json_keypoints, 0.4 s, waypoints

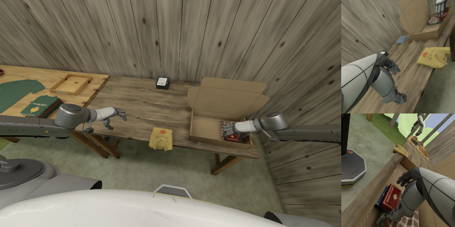R 525 -337 73, 8 2 -100, 2 100 2, 84, tips 10 1 134, 25 101 136, 6 101 136, -11 101 131. L 442 365 184, 8 -5 -100, -85 51 -9, 68, tips 12 -9 134, 25 -93 136, 7 -94 135, -12 -94 131. Base. Head 9 52. Camera 129 11 735, 61 9 -79, 15 -99 0
{"right": {"points": [514.9, -338.8, 192.6, 523.5, -388.9, 72.0, 525.8, -284.6, 74.0], "thumb": [10.4, 0.6, 133.8], "index": [25.2, 100.9, 135.6], "middle": [6.3, 101.3, 135.6], "ring": [-11.0, 101.4, 131.3]}, "left": {"points": [432.4, 371.2, 303.6, 404.0, 387.9, 180.1, 479.4, 342.5, 188.2], "thumb": [11.7, -8.7, 134.2], "index": [25.2, -92.9, 135.6], "middle": [7.0, -93.5, 135.2], "ring": [-11.5, -94.1, 131.2]}, "base": [0.0, 0.0, 0.000], "head": [0.150, 0.900]}

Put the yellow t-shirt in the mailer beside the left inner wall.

{"right": {"points": [494.7, -324.1, 265.6, 494.5, -370.7, 143.4, 508.3, -267.5, 148.5], "thumb": [10.3, 0.4, 133.7], "index": [25.1, 101.1, 135.5], "middle": [6.3, 101.5, 135.6]}, "left": {"points": [427.2, 369.2, 301.5, 400.2, 383.8, 177.3, 476.4, 339.3, 187.2], "thumb": [11.7, -8.0, 134.2], "index": [25.2, -93.5, 135.6], "middle": [6.9, -93.7, 135.2], "ring": [-10.8, -94.1, 131.2]}, "base": [0.1, 0.1, 0.000]}
